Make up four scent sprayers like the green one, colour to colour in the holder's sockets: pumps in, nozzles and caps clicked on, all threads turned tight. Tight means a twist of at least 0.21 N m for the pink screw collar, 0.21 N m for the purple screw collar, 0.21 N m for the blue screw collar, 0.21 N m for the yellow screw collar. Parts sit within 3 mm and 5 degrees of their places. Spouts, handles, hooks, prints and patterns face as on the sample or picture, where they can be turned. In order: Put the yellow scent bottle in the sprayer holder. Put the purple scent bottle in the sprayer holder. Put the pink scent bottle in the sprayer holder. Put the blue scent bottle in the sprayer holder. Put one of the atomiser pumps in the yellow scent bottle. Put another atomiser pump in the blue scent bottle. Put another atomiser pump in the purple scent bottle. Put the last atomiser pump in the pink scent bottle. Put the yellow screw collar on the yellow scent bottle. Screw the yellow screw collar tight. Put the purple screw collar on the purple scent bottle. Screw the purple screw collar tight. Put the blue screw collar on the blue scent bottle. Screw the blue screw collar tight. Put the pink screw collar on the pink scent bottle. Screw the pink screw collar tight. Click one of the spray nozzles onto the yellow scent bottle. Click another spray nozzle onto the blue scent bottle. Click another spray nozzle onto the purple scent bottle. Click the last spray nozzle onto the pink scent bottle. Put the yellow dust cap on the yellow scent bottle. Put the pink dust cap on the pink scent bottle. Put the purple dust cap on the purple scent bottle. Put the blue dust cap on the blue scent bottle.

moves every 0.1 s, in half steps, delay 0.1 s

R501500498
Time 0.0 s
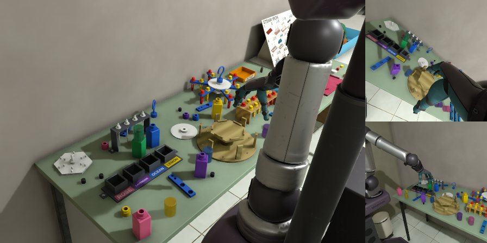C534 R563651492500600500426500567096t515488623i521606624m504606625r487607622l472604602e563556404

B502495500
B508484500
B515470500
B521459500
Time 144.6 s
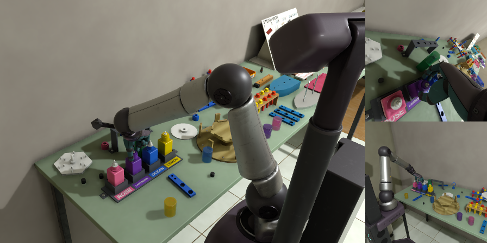C534 R466693481501600499494501600037t515521624i524573626m506573625r490541566l478540559e534589419

R503498499500392500500l501499501
R503498499501400503500
R502498501501410503500
R502498501501418503500
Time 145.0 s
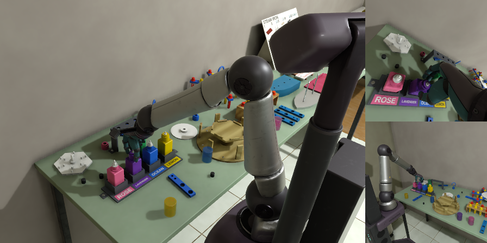C534 R466693480502600499435502576037t515521624i524573626m506573625r490540566l479539560e544586424

R503496503501426503500
R503496503499430502500e549504570
R504496502499430502500
R502496501499426502500e549516585
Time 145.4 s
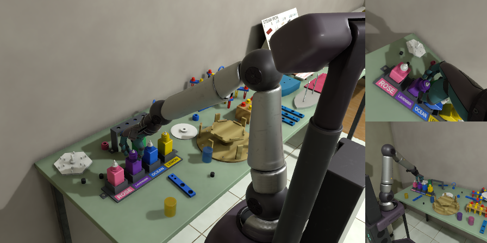C534 R467693481502600500413502550037t515521624i524573626m506573625r490540566l479539560e551587435

R502496501499422502500
R500496500499410502500e551536608
R500496500498398504500
R502496501498386504500
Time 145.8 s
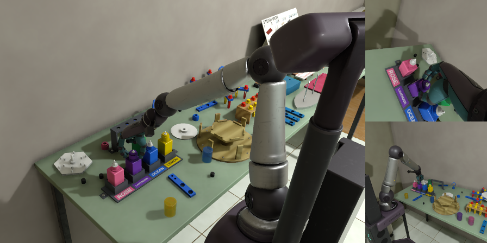C534 R466693480502600500400502505037t515521624i524573626m506573625r490540566l479539560e559592451

R502496501498382504500
R504496502499380502500
R504498502499380502500
R504500502499382502500
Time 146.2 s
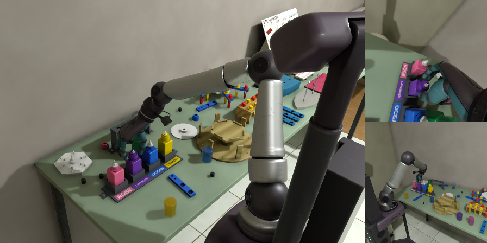C534 R466693481501600501418501442037t515521624i524573626m506573625r490540566l479539560e561604470

R504500500499382502500
R503500499500382500500
R503500499500382500500
R503500499501394498500
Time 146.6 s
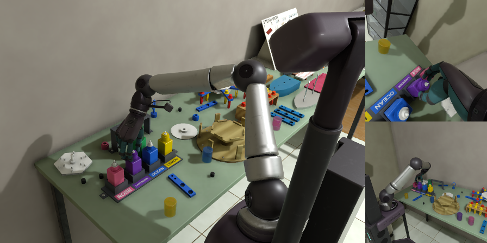C534 R467693481499600501471500404037t515521624i524573626m506573625r490540566l479539560e552617481

R503500499501412498500
R503500499501440498500
hold
hold
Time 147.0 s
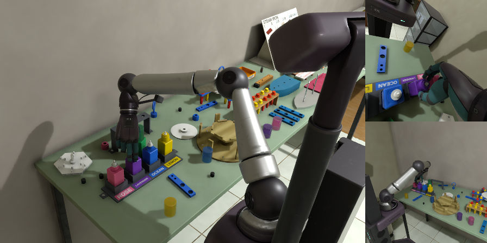C534 R467693481499600500512501401037t515521624i524573626m506573625r490540566l479539560e543623483

hold
hold
R501498498
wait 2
R502498496500502500500t500505500i500493500m500495500
R502498496500504500500
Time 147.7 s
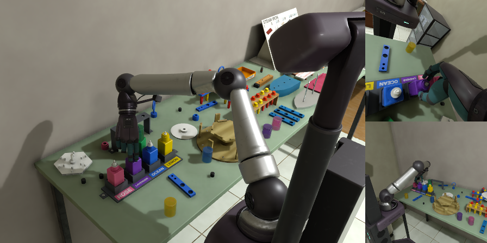C534 R467693481500600501512501401036t515521624i524572626m506572625r490540566l479539560e542623483

Rt500505500i499493500m500495500
Rt499505500i499493500m500495500
Rt499500500i500495500m500495500
R501500498500502500500i500498499m500495500
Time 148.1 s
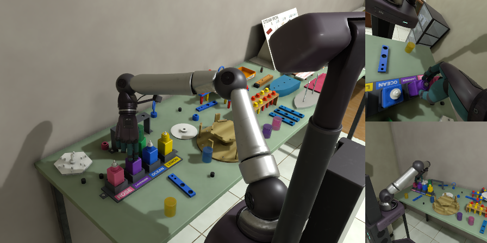C534 R467693481500600501511501401026t515525625i524565626m506567625r490540566l479539560e542623483

R501500498500512500500t501507498i500494498m500498499
R503500499498530499500t502522494i498489497m500494497r500500498l500501498
R502500501498558499500t504534488i497484495m500489494r500500497l500500497
R502498501500584500500t504536486i497482493m499485493l501500497
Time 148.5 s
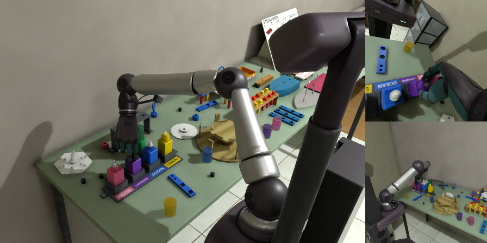C534 R467693480500600500497500400022t514527624i524563626m506565625r490540565l479539558e545621483

R501498498500606500500i497481493r500500497l501500497
R501498498500618500500t506533487r500500497
R503500499499624502500t508533487r500500497l500500498
R502500501499626502500t509533487r500500497l500500498
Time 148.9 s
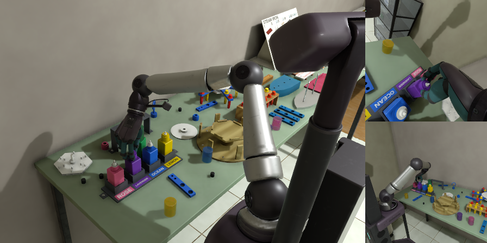C534 R466693480501600500440500420021t511528624i525562626m505565625r490540561l479539555e557610477

R502500501502626501500
R502500501502626501500r500501497l500501498
R502500501502626501500
R502502501502624501500
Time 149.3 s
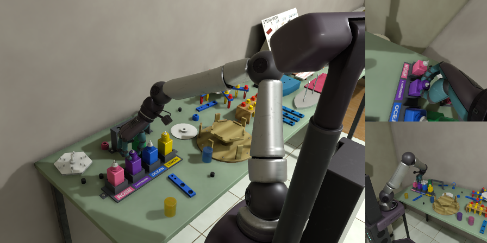C534 R466693480501600500405501470021t513528624i525562626m505564625r491540559l479540553e562596460

R502500501502610501500t508534486r499501498l500501499
R502500501501594503500
R502500501501582503500e451470395
R503500499502574501500e451480408
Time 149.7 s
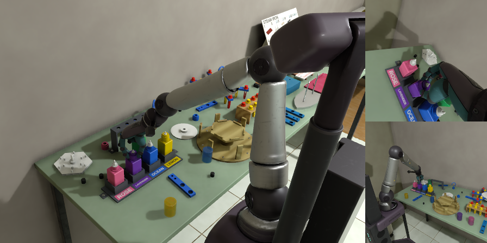C534 R466693480501600499405501530021t513528624i525563626m505564624r490541557l478541552e554588440

R503500499502570501500r500502499l500501499
R503498499503568499500e453492424
R503500499501566498500
R502500501501572498500
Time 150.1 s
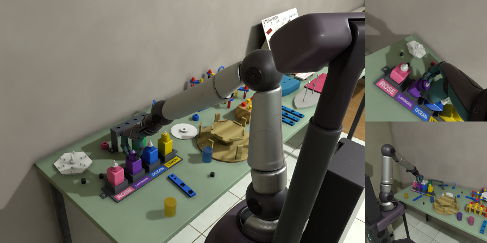C534 R466693480500600499424500564021t514528624i525563626m505564624r490543556l478542551e547586427

R501500503503580499500
R502500501503590497500t508533486i496480492
R502500501503602497500
R502498501503606497500
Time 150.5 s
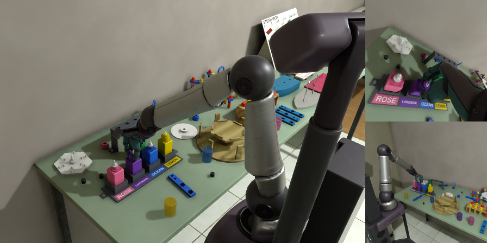C534 R466693480499600498459501591021t514528624i525563626m505564624r490543556l478542551e539587419

R502498501503596497500
R502498501503578497500
R503498499501562498500
R503500499501550498500
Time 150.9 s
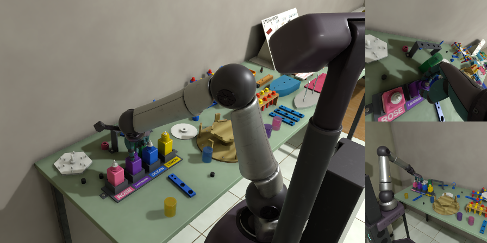C534 R466693481499600500510500600021t515528624i524563626m505564624r490543556l478542551e529591416

R501500498501544498500
R501500498500542500500
R503498499500542500500
R503500499500542500500
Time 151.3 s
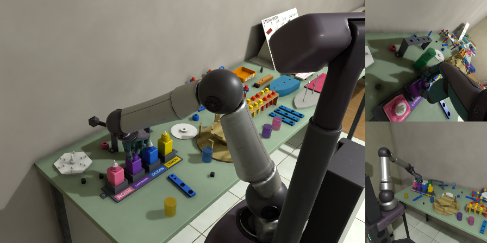C534 R466693480500600500535500594021t515528624i524563626m505564624r490543556l478542551e523594416

R503500499500542500500
R502500501498542499500e469520513
R503500499498542499500
R502500501498540499500
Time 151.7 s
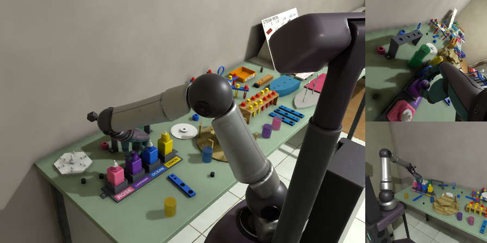C534 R466693481500600500556500583021t514528624i524563626m505564624r490543556l478542551e518597417

R503498499500534500500
R503500499500524500500
R503500499500518500500
R503500499500516500500
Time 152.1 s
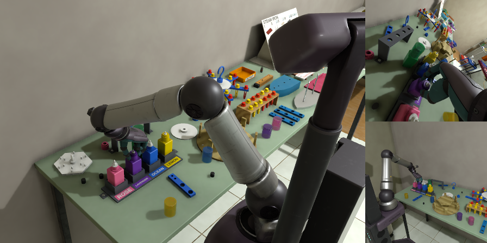C534 R466694481500600500569500572020t512528624i525562626m505565625r490543556l478542551e515599418

R503500499500516500500
R504500500500518500500t511533487i496480492
R504500500499524502500
R504500500499530502500
